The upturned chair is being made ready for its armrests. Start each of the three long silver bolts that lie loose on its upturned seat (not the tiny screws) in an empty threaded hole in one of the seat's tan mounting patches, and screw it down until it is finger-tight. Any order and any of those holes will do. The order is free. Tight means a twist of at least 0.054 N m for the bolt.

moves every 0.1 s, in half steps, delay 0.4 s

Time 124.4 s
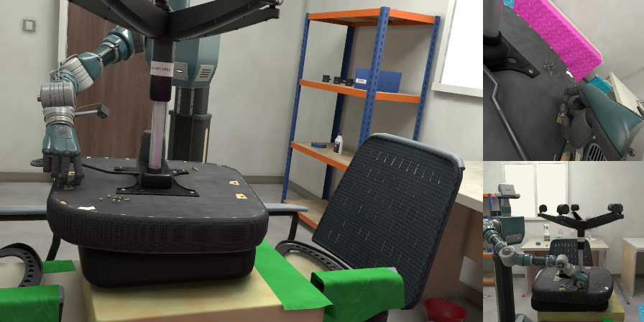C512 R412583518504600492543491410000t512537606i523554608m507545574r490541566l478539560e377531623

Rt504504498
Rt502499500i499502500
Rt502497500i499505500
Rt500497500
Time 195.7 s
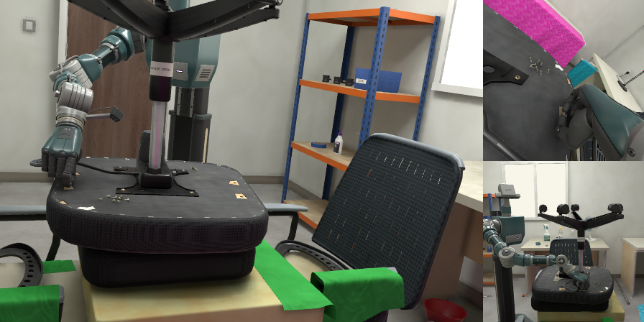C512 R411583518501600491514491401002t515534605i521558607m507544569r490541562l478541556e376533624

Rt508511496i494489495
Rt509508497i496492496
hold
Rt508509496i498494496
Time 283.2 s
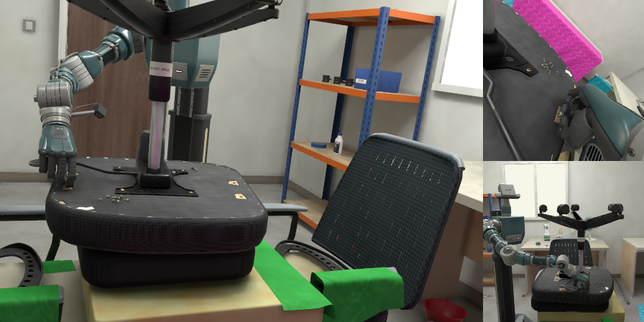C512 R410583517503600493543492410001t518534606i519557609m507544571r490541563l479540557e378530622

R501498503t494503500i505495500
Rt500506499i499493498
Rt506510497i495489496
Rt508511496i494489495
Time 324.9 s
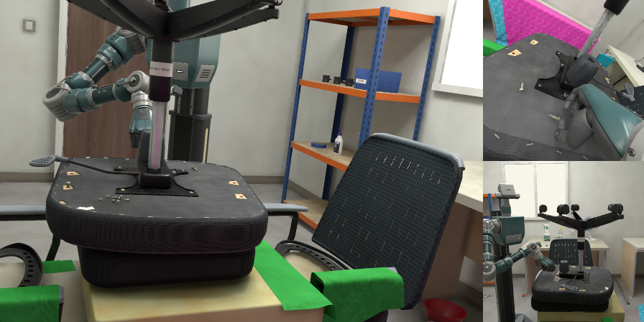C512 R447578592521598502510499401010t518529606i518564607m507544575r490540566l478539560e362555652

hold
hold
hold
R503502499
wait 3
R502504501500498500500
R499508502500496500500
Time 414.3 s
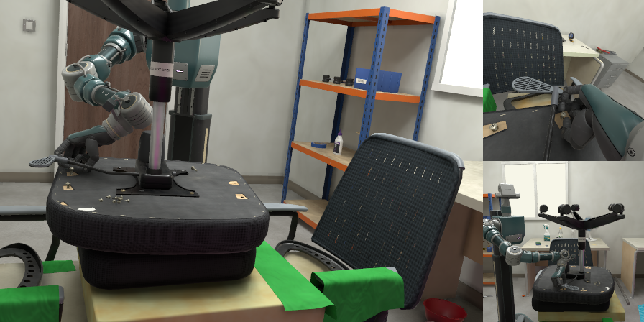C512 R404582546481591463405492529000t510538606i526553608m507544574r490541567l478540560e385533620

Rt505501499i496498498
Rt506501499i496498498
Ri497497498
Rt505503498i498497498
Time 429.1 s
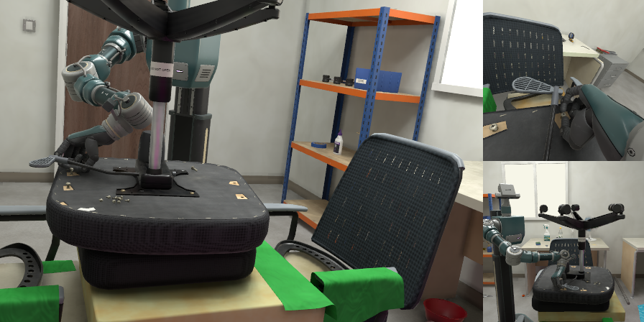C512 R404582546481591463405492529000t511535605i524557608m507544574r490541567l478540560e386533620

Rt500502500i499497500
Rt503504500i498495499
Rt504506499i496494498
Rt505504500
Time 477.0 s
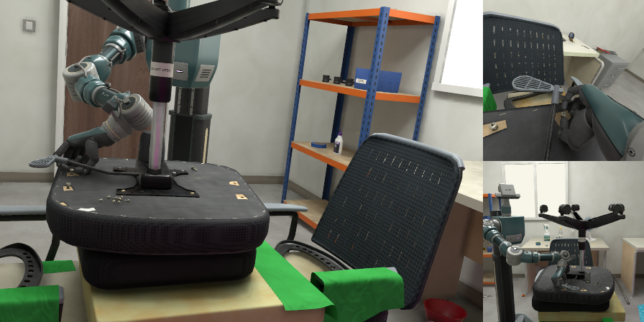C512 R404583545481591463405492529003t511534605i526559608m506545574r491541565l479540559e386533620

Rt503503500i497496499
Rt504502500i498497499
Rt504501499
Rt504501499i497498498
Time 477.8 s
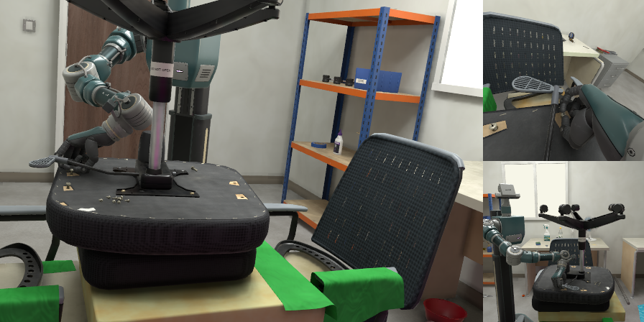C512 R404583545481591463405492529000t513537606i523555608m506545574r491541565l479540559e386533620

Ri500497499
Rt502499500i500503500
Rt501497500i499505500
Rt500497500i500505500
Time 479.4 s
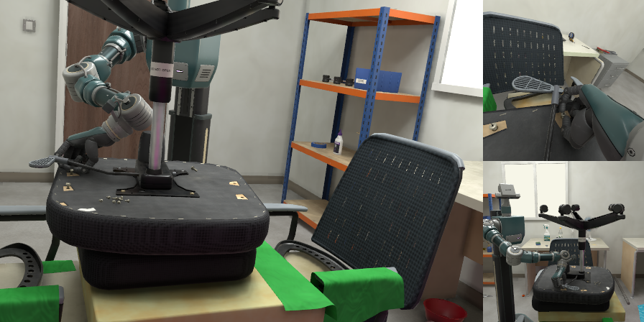C512 R404583545481591463405492529000t511539605i525554607m506545574r491541565l479540559e386533620

Rt505502499i496498498
Rt505502498i497497498
Rt505503498
hold
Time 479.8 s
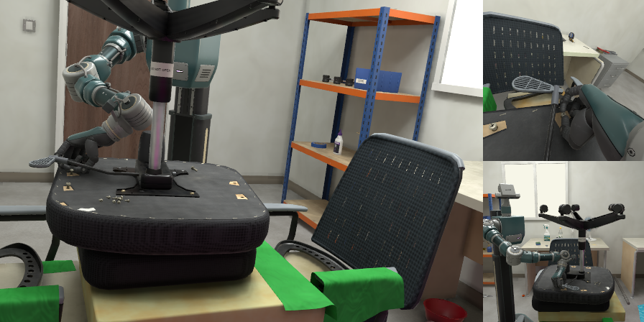C512 R404583545481591463405492529000t513537606i523555608m506545574r491541565l479540559e386533620

Rt502499500i499501500
Rt502498500i499505500
Rt501497500i499505500
Rt498498500i502503500
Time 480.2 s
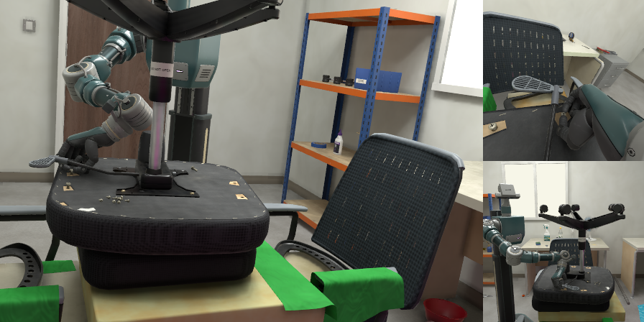C512 R404583545481591463405492529000t518536606i519556608m506545574r491541565l479540559e386533620

Rt494500500i506500500
Rt490502500i508498500
Rt491502500i507497500
Rt495503499i503496499
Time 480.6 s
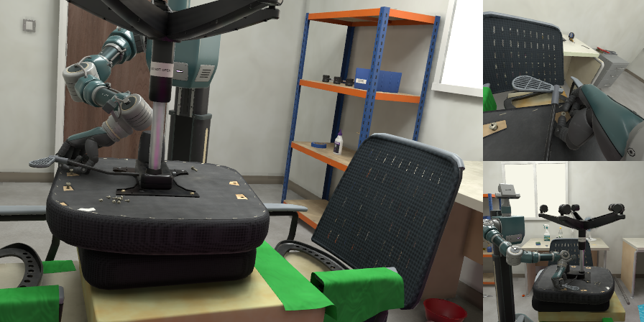C512 R404583545481591463405492529005t518533606i519561608m506545574r491541565l479540559e386533620

Rt500504499i499494499
Rt504506499i497493498
Rt505505500i496495499
hold
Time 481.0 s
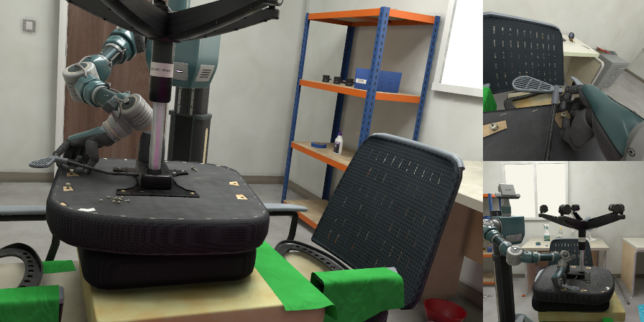C512 R404583545481591463405492529001t509535605i527558608m506545574r491541565l479540559e386533620

Rt503502500
Rt504501499
Ri497498498
Rt505501498
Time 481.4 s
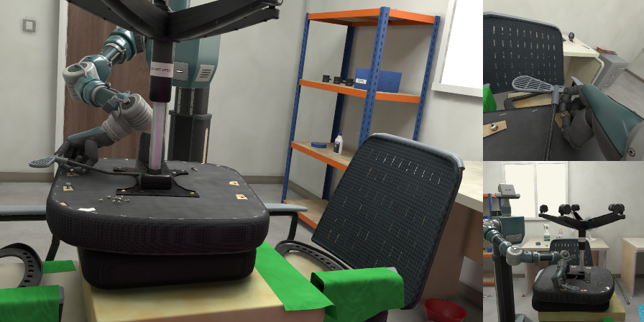C512 R404583545481591463405492529000t511539606i524554608m506545574r491541565l479540559e386533620

Rt505502498i496498498
Rt505503498
Rt505503499
R502500501t503499500i499501500
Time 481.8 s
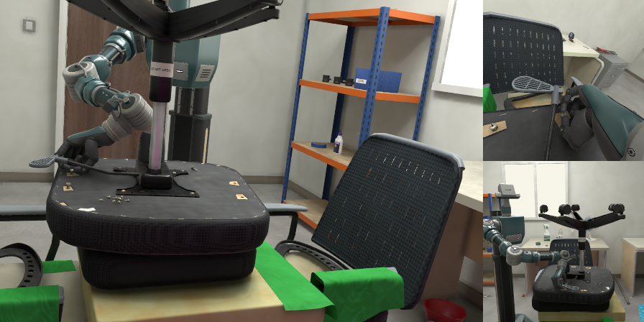C512 R404583545481591463405492529000t514537606i522555608m506545574r491541565l479540559e386533620

Ri499503500
Rt501497499i499505500
Rt500498499i501504500
Rt495499500i504502500
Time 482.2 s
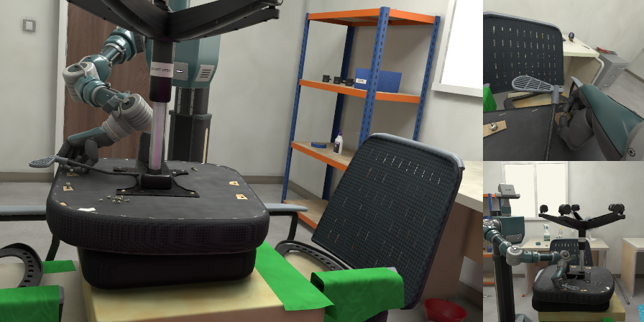C512 R404583545481591463405492529001t518535606i519557608m506545574r491541565l479540559e386533620

Rt492501500i508499500
Rt490502501i508496500
Rt494502500i505496500
Rt498503500i500495499
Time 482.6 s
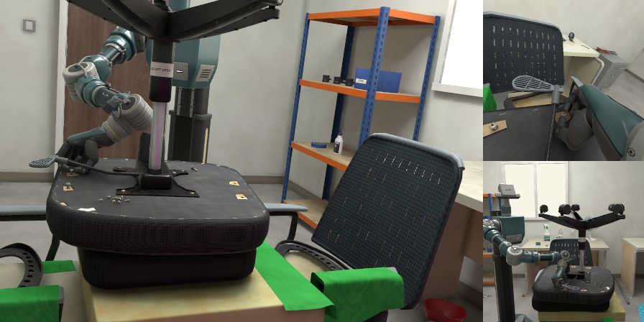C512 R404583545481591463405492529005t516533605i521561608m506545574r491541565l479540559e386533620

Rt503505499i497494499
Rt504506499i496494499
Rt504504499
hold
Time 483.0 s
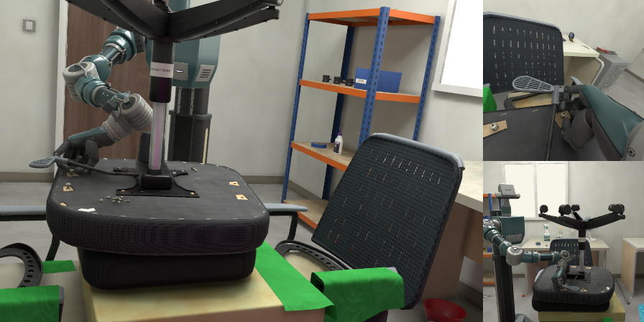C512 R404583545481591463405492529000t509535605i527557607m506545574r491541565l479540559e386533620

Rt504502499i498497498
Rt504501499i497498498
Rt505501499i496498498
Rt505502499
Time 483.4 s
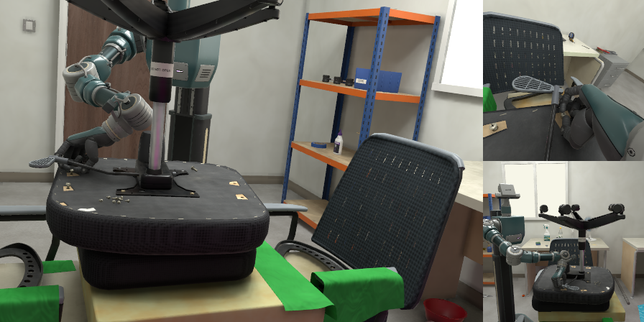C512 R404583545481591463405492529000t512538605i524554608m506545574r491541565l479540559e386533620

Rt505503498i497497498
Rt505503498
hold
Rt502499500i500502500
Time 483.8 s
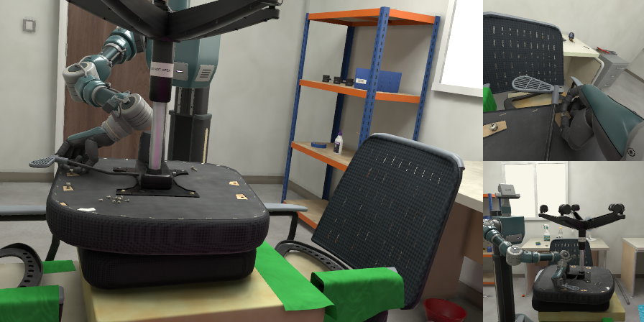C512 R404583545481591463405492529000t515536606i521556608m506545574r491541565l479540559e386533620

Rt501498500i499505500
Rt500497500
Rt497498500i502503500
Rt493500500i506500500
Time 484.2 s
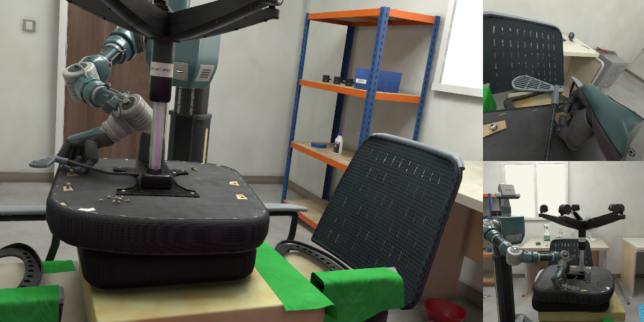C512 R404583545481591463405492529000t518535605i519556607m506545574r491541565l479540559e386533620

Rt491502500i509497500
Rt492503500i507496500
Rt497503500i503495500
Rt501504499i498495499
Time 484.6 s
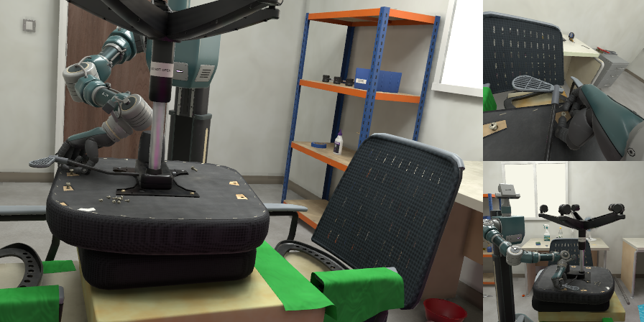C512 R404583545481591463405492529005t516533605i521561608m506545574r491541565l479540559e386533620

Rt504506499i496494498
Rt504504499
hold
Rt504502499i498498499
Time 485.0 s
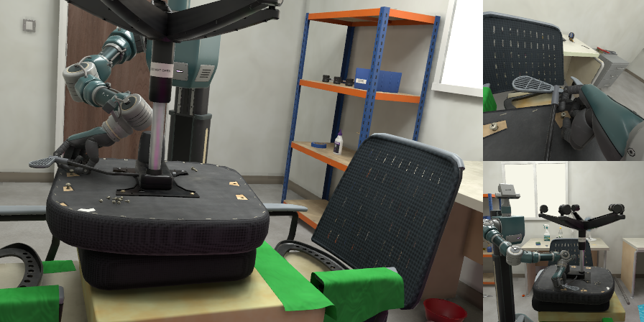C512 R404583545481591463405492529000t509537605i527555607m506545574r491541565l479540559e386533620

Rt504501499i497498499
Rt505501499i497498499
Rt505502499i497498499
Rt505502499i497497499
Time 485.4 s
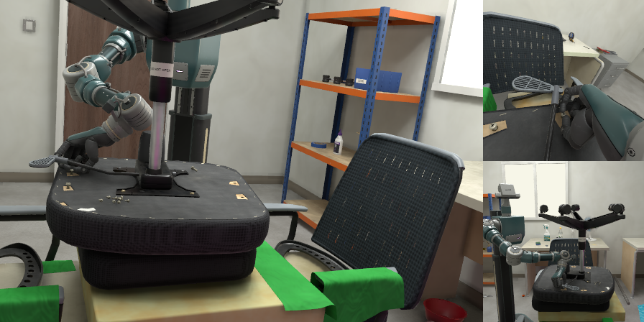C512 R404583545481591463405492529000t512538605i525554607m506545574r491541565l479540559e386533620

Rt505503498
hold
Rt502499500i499501500
Rt502498500i499504500
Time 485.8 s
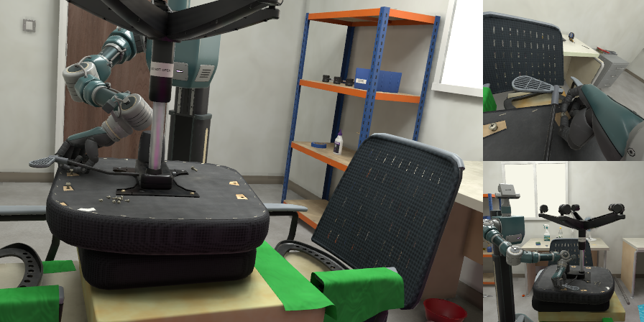C512 R404583545481591463405492529000t516536606i520556608m506545574r491541565l479540559e386533620

Rt502497500i499505500
Rt499498499i501504499
Rt494499500i505501500
Rt490501500i508498499
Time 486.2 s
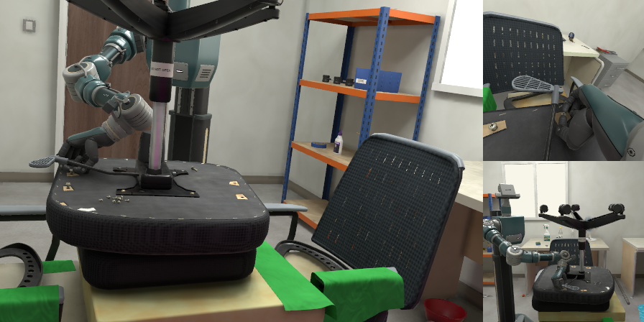C512 R404583545481591463405492529001t518535606i519557608m506545574r491541565l479540559e386533620

Rt490502501i508496500
Rt495503500i504496499
Rt500504500i500495500
Rt503506499i496494499
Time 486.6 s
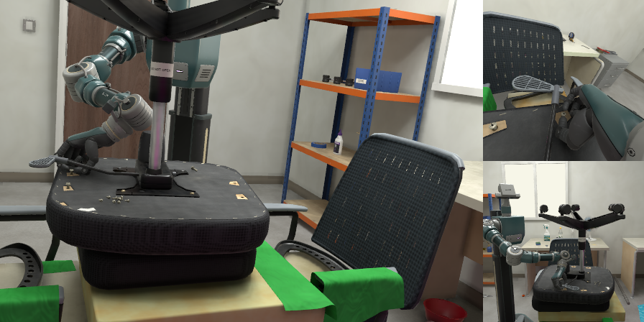C512 R404583545481591463405492529005t514533605i523560608m506545574r491541565l479540559e386533620

Rt504506499i496494499
Rt504503499
Ri498497498
Rt504501499i497498498
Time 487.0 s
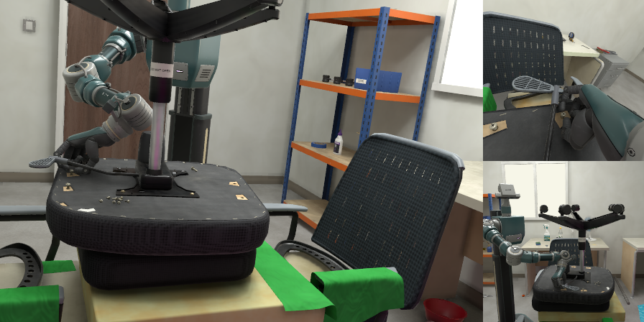C512 R404583545481591463405492529000t510538605i526554607m506545574r491541565l479540559e386533620

Rt504501499
Rt505502499i497498499
Rt505502498i497497498
Rt505503498
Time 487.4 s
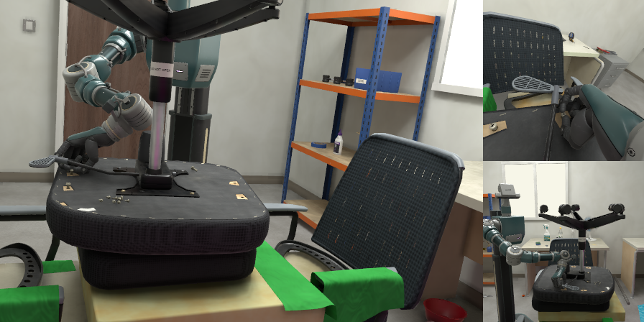C512 R404583545481591463405492529000t512538605i524554608m506545574r491541565l479540559e386533620

Ri498497498
R502500501t504504499
Rt502499500i499503500
Rt502497499i499505500
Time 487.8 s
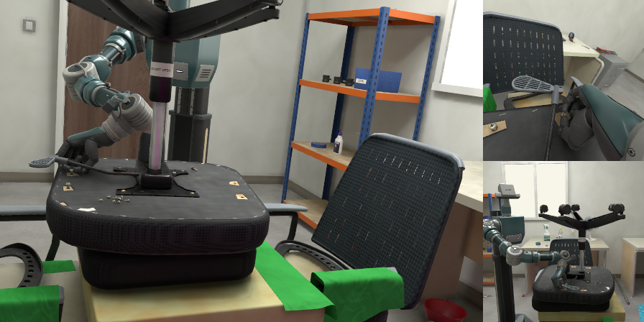C512 R404583545481591463405492529000t517536605i519556608m506545574r491541565l479540559e386533620

Rt500497499i500505500
Rt496499500i503502500
Rt492500500i507499500
Rt491502500i509497500
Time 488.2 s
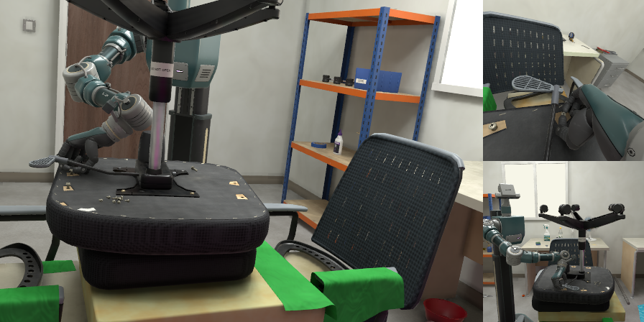C512 R404583545481591463405492529002t519534605i518558607m506545574r491541565l479540559e386533620

Rt493502500i506496500
Rt497503500i501495499
Rt501505500i497494499
Rt504506500i496494499
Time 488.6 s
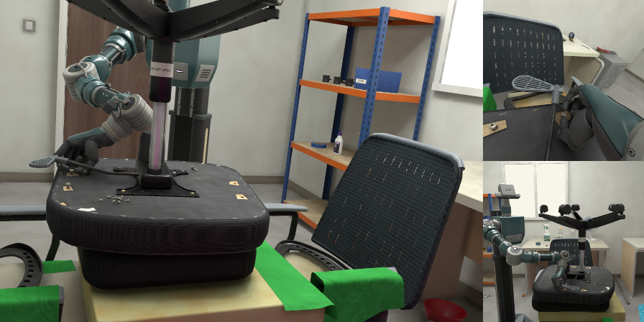C512 R404583545481591463405492529003t511534605i526559608m506545574r491541565l479540559e386533620

hold
Rt504502499
Ri498498499
Rt504501498i497498498
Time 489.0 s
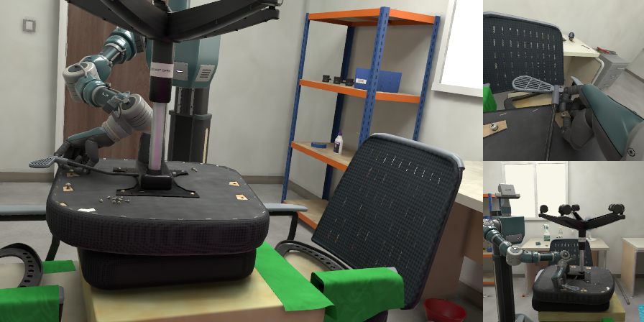C512 R404583545481591463405492529000t510538605i525554607m506545574r491541565l479540559e386533620

Rt505501499i497498498
Rt506502499i497498498
Ri497498499
Rt505503499
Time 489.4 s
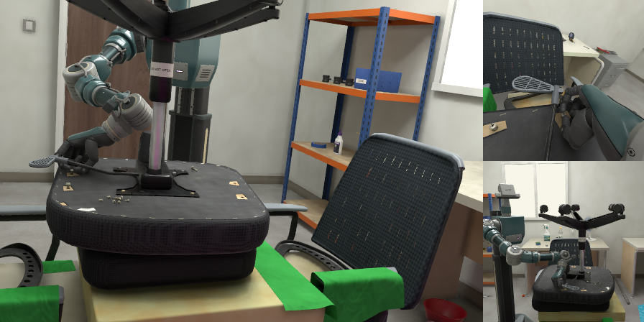C512 R404583545481591463405492529000t513537605i523555608m506545574r491541565l479540559e386533620

hold
Rt502499499i499501500
Rt502498499i499504500
Rt501497499i499505500
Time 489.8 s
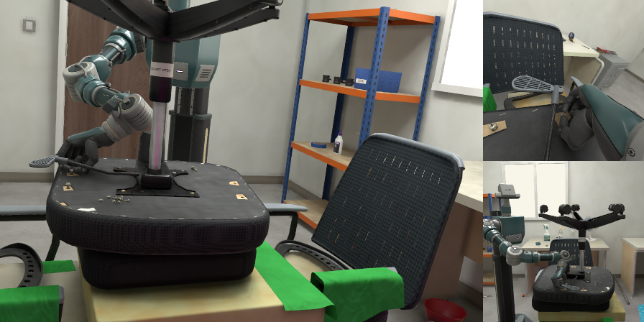C512 R404583545481591463405492529000t517536606i519556608m506545574r491541565l479540559e386533620

Rt498498500i502504500
Rt494500500i506501500
Rt491502501i509498500
Rt491502500i507496500
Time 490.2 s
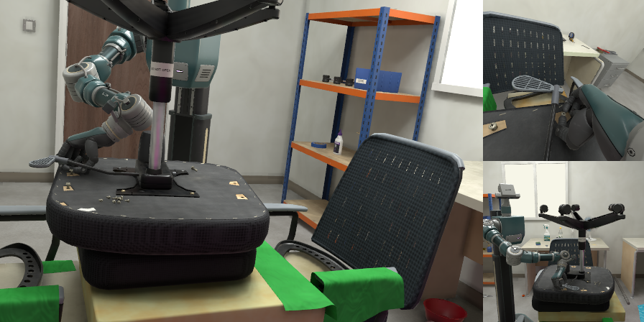C512 R404583545481591463405492529004t519533605i518560608m506545574r491541565l479540559e386533620

Rt495503500i503495499
Rt500504500i499494499
Rt503506499i496494498
Rt504505499i496495499
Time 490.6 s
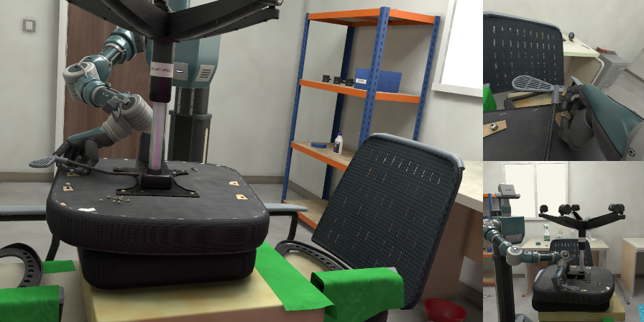C512 R404583545481591463405492529002t511534605i527559608m506545574r491541565l479540559e386533620

Rt504503499
Ri498498499
Rt504501499i498498499
Rt504501499i497498499
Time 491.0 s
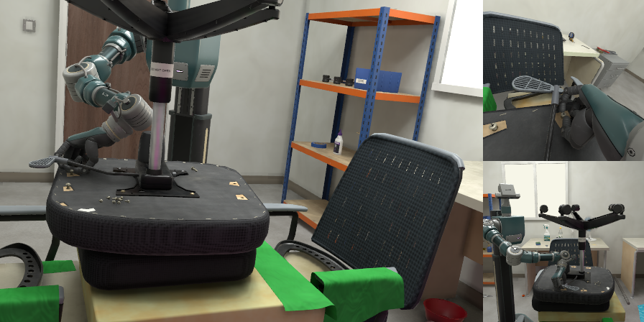C512 R404583545481591463405492529000t511539605i525553607m506545574r491541565l479540559e386533620

Rt505501499i497498499
Rt506502499i497498499
hold
Rt505504498
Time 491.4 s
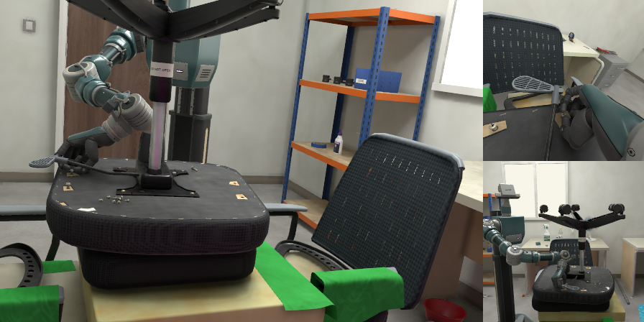C512 R404583545481591463405492529000t513537605i523554608m506545574r491541565l479540559e386533620

Rt502499500i499501500
Rt502498499i499503500
Rt502497500i499505500
Rt500498500i500504500
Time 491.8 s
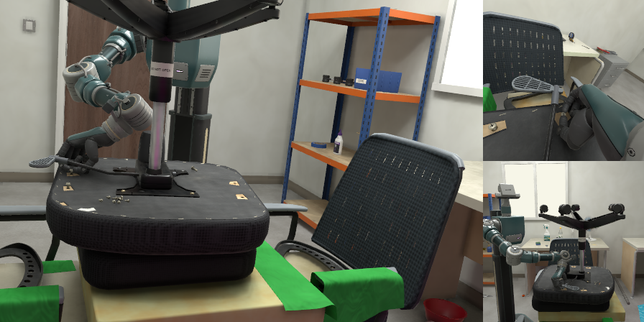C512 R404583545481591463405492529000t517536606i519556608m506545574r491541565l479540559e386533620

Rt495499500i504502500
Rt491501500i507499500
Rt490502500i508496500
Rt494503500
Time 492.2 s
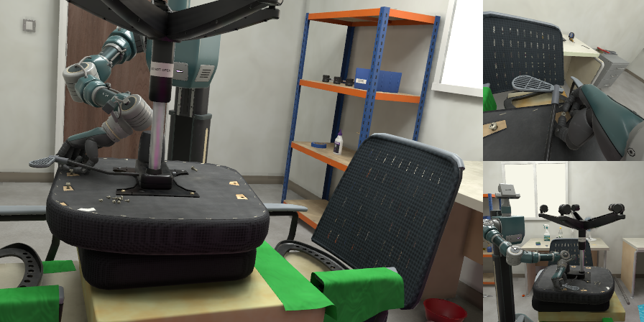C512 R404583545481591463405492529005t519533606i519560608m506545574r491541565l479540559e386533620

Rt498504500i501495499
Rt502505499i497494498
Rt504506499i496494498
Rt504503499
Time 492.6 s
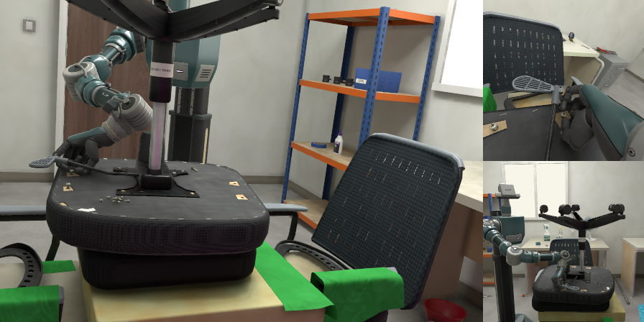C512 R404583545481591463405492529002t509535605i527558608m506545574r491541565l479540559e386533620

hold
Rt504501499i498498499
Rt504501499i497498499
Rt505501499i496498499
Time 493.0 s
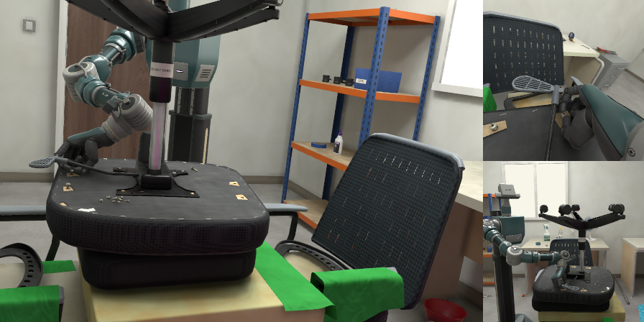C512 R404583545481591463405492529000t511539605i525553607m506545574r491541565l479540559e386533620

Rt506502499
Ri497498499
Rt506503499
hold
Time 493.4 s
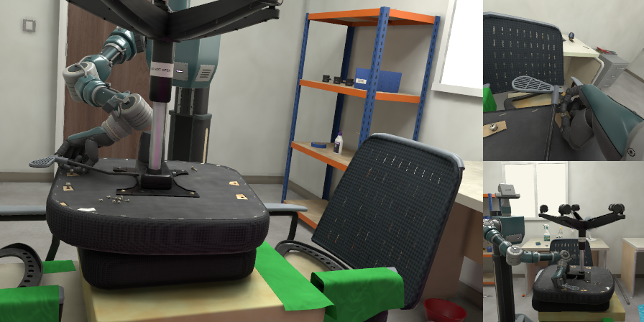C512 R404583545481591463405492529000t513537605i522555607m506545574r491541565l479540559e386533620

Rt504498500i500502500
Rt503497500i499505500
Rt501497500
Rt497498500i502503500
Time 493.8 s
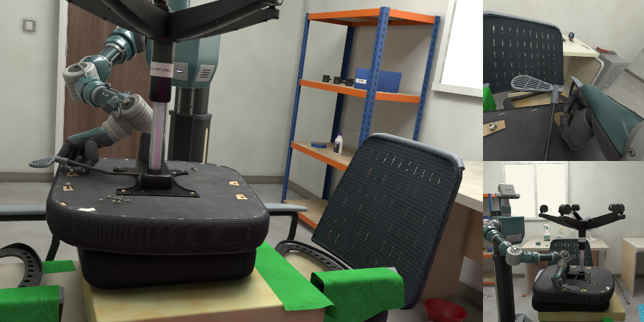C512 R404583546481591463405492529000t516536605i519556608m506545574r491541565l479540559e386533620

Rt493500500i507500500
Rt490502500i509497500
R501498503i507496500
Rt496503500i502495499
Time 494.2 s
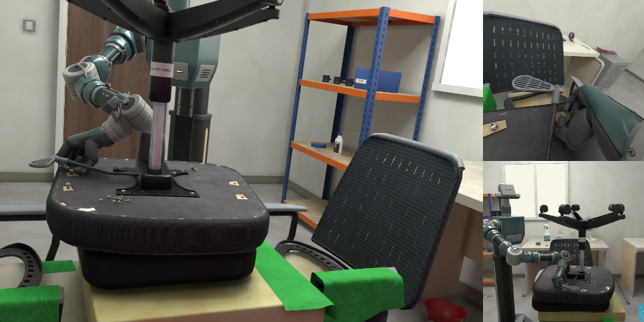C512 R404583545481591463405492529005t518533605i518560608m506545574r491541565l479540559e386533620

Rt501504500i498495499
Rt504506499i496494498
Rt505504499
hold
